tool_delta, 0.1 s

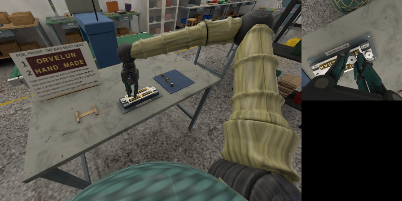R -106 442 497, 0 100 0, -99 0 13, 23. Base. Camera 543, 0 72 70, 100 0 0

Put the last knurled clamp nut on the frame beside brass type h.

R452456501501500462477 B500500500
